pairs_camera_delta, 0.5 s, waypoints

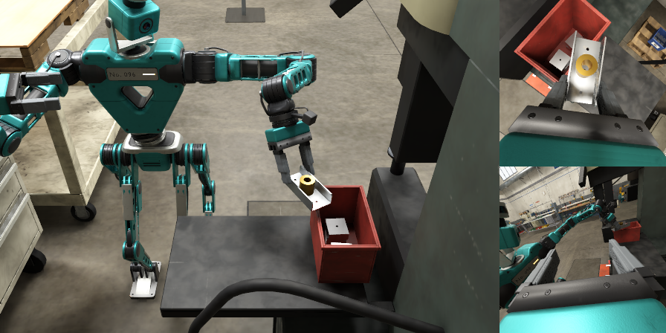R -446 -174 1025, 96 -11 25, 26 67 -69, 94. L 117 19 1079, 25 95 16, -88 29 -38, 55. Camera 865, -1 -79 -61

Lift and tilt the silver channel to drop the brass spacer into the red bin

R: position x=+0 y=+0 z=+0 | L: position x=+68 y=-8 z=+21 rotation rx=-0.3 ry=+14.8 rz=+10.6 grip=-10
